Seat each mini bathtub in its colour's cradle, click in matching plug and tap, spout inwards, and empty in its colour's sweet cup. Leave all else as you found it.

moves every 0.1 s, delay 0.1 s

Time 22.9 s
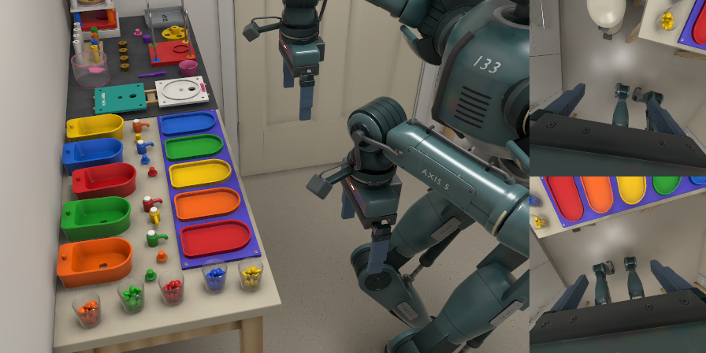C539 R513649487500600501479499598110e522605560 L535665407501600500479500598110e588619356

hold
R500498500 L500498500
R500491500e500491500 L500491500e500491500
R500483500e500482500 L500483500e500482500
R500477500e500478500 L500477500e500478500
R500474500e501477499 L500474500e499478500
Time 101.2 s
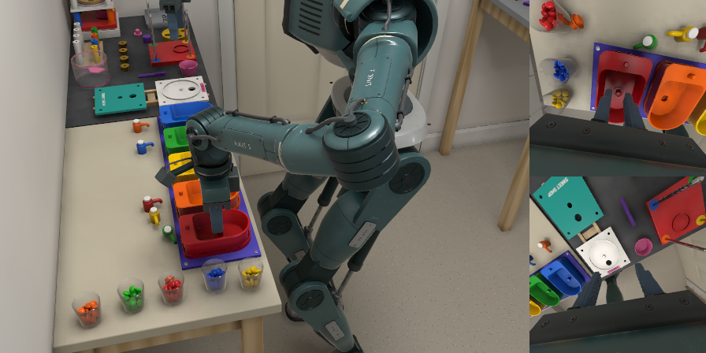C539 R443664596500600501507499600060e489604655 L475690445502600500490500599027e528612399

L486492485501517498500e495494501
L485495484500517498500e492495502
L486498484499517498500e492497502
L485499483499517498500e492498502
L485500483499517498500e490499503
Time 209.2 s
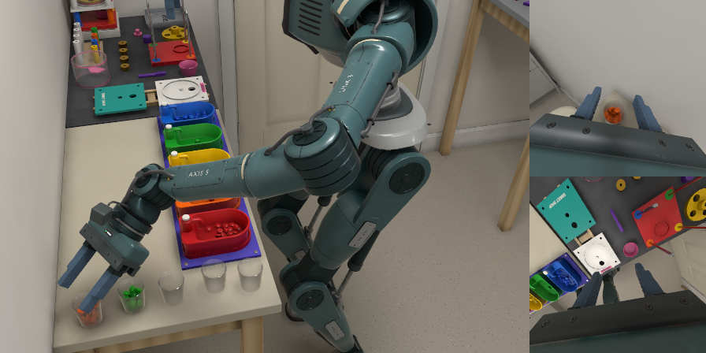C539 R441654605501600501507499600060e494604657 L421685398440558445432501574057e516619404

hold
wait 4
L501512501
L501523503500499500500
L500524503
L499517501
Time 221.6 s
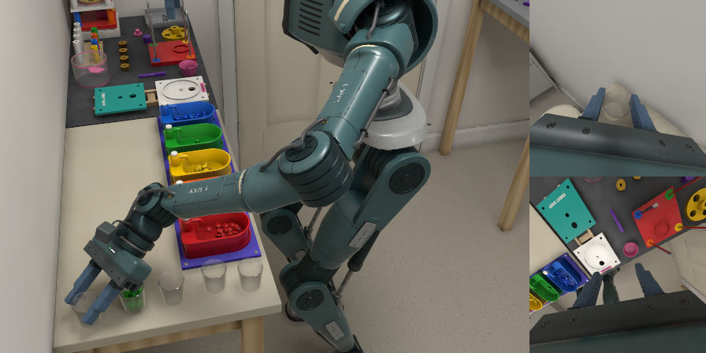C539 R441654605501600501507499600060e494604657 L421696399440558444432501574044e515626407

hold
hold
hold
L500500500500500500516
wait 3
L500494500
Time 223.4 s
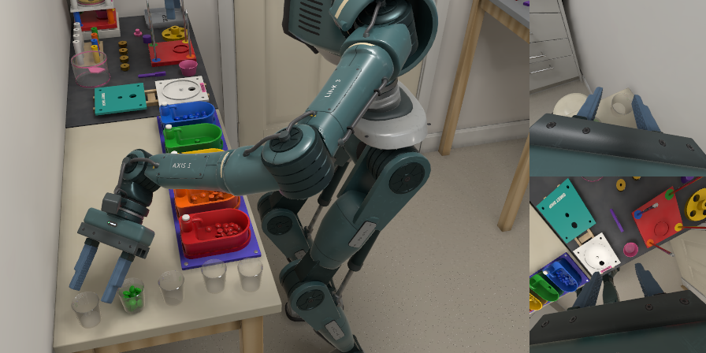C539 R441654605501600501507499600060e494604657 L429686400470558424407500537053e507626411

L511500503500482500500
L510499504500483500500
L511499504500482500500
L511499504500482500500
L511500504500483500500
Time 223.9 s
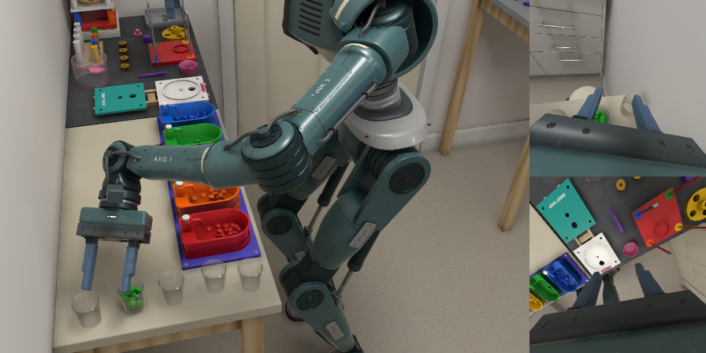C539 R441654605501600501507499600060e494604657 L434686402494558418400500508053e502628416

L512500505500483499500
L511499505500482500500
L510499505500483500500
L511499505500483500500e491501510
L509499505500485500500e490500510
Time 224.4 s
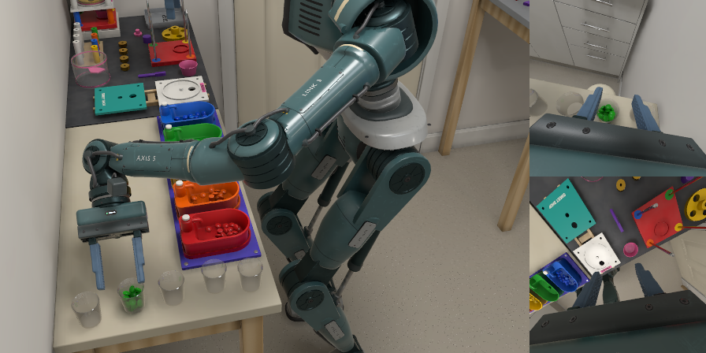C539 R441654605501600501507499600060e494604657 L440685404521558421403501475053e496631422

L506499504500489500500
L504500502500494500500
hold
hold
hold
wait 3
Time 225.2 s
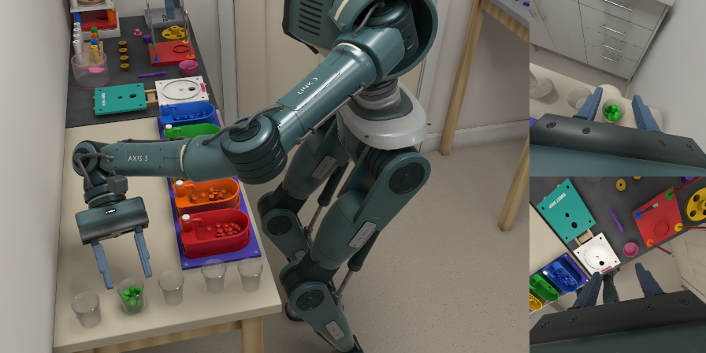C539 R441654605501600501507499600060e494604657 L443685405532557424408500462053e493631425

L500511499
L501522499499499499500
L501523499
L500518499500500500500
L500512500
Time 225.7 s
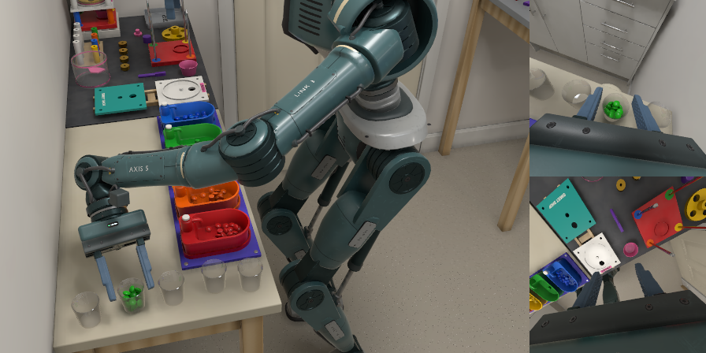C539 R441654605501600501507499600060e494604657 L443693405533556424408501461053e493635428

L500507500
L500503500
hold
L500500501500500500497
hold
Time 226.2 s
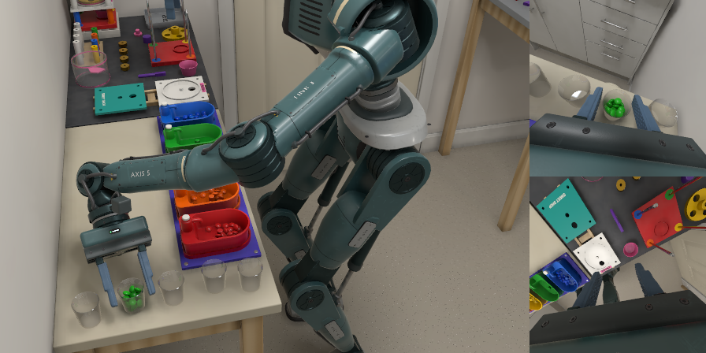C539 R441654605501600501507499600060e494604657 L443696405533557424408501461050e492636429

L500500500500500500497
hold
L500500500500500500497
hold
L500500500500500500497
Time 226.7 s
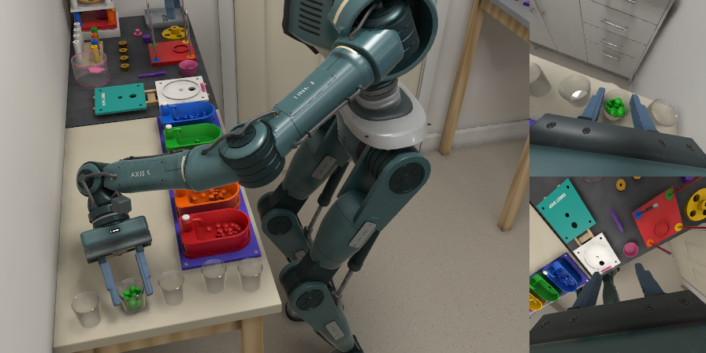C539 R441654605501600501507499600060e494604657 L443696405533557424408501461045e492636429

hold
L500498500500500500497
L500486500
L500472501501501500500
L500460506502504501497e507479481
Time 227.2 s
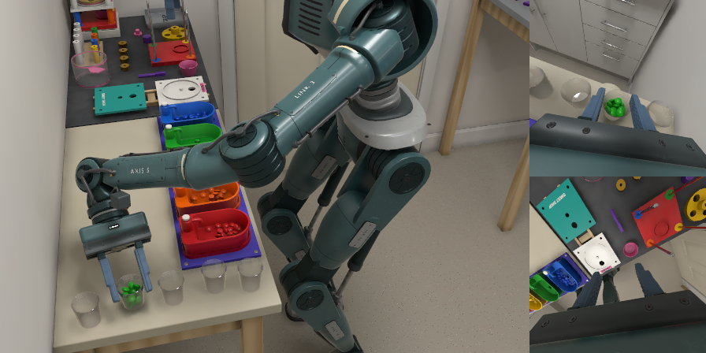C539 R441654605501600501507499600060e494604657 L443690405532557424408501462044e493634427

L500455513504507502500e508468478
L503458526506510503500e505460480
L506469539508513502500e505464485
L508481547509514501500e503476492
L508490551510514501500e497479499
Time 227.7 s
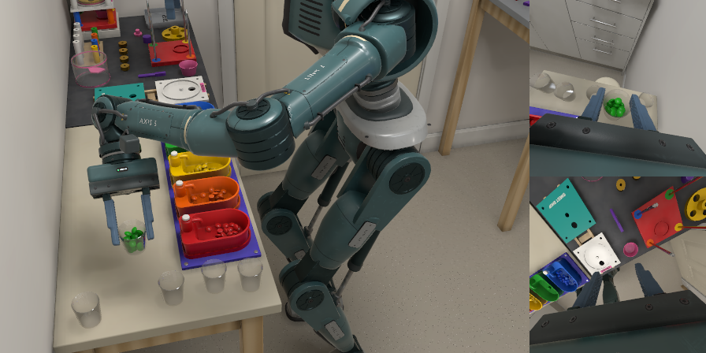C539 R441654605501600501507499600060e494604657 L445672419516566427402500479044e496619418

L509496554510515501500e493476503
L509500556510515501500e490475507
Re499499500 L509502557510515500500e486475513
L510503556510514499500e484475517
L510503557510514499500e485485517
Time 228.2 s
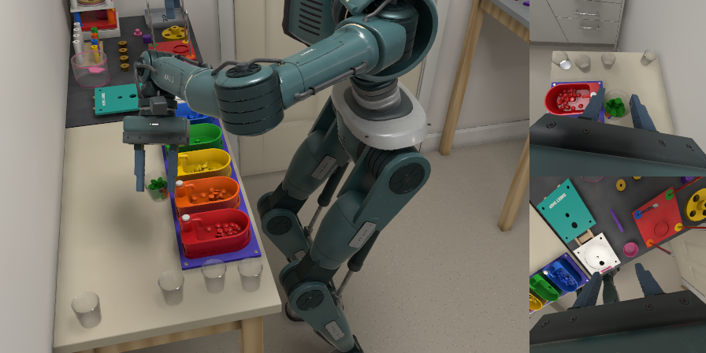C539 R441654605501600501507499600060e494604657 L450670448496579438400501507044e492607421

L510502556510514499500e486497517
L510502557510515498500e486503517
L510501558510515497500e484505521
L511502557509515497500e484506523
L512502557509515497500e484504525
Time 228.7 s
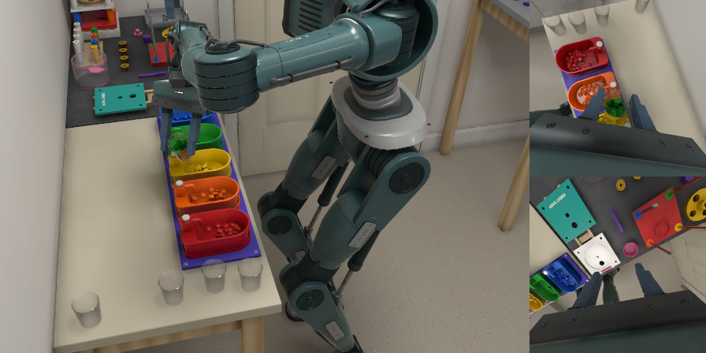C539 R441654605501600501507499600060e494604657 L456671479485589456406501534044e484604431

L511502556509515496500e485506526
L512502557509515495500e485507529
L512504557509515495500e486507532
L512506556509515494500
L512512553508515494500
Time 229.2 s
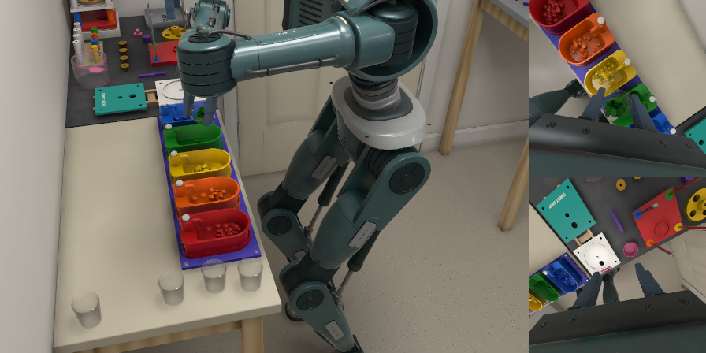C539 R441654605501600501507499600060e494604657 L463672510483596476419501559044e476607447

L511518547507514495500
L507521533505510496500
L504521517503506497500
L501513506
L500505501501501500500
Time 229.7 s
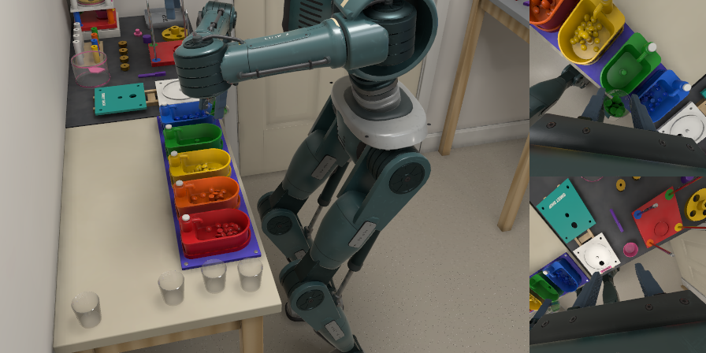C539 R441654605501600501507499600060e494604657 L468682527488598487432501573044e473616460

hold
hold
hold
hold
L500501500503500497500
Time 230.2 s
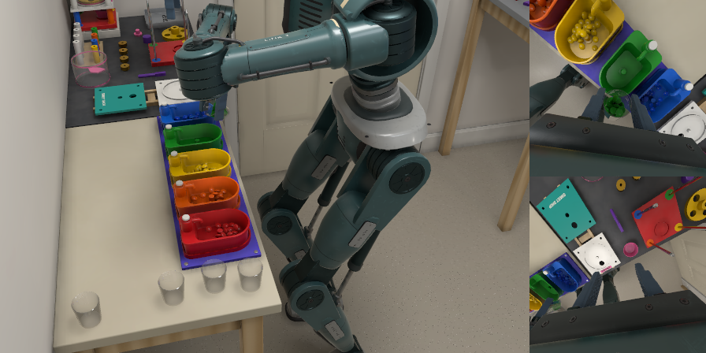C539 R441654605501600501507499600060e494604657 L468682528488599488432500573044e473616460

L500503500506500493500
L500506499509499490500
L500507499512499489500
L500507500513500488500
L500507500512500487500
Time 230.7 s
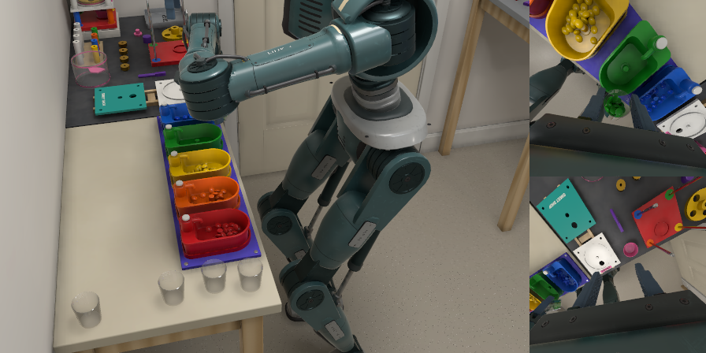C539 R441654605501600501507499600060e494604657 L468685527504600503432500573044e475621453

L500507500512500487500e509513485
L500506500513500488500
L500504500513500488500
L500503500512500488500
L500503500511500488500
